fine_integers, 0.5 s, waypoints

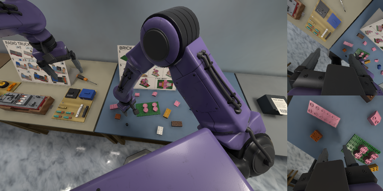R 417 -53 66, -1 0 -100, 45 -89 0, 50. L 560 146 340, 0 0 -100, 0 -100 0, 94. Base. Camera 114 -26 694, 50 -21 -84, -38 -92 0
41705,-5341,6597,30543,7327,-112,4970,56041,14592,33990,-31413,-4,-9,9400,0,0,0

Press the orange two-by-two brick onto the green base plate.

43020,2042,4878,27632,14977,61,4970,56054,14546,33971,-31415,-3,-5,9400,-2,0,2
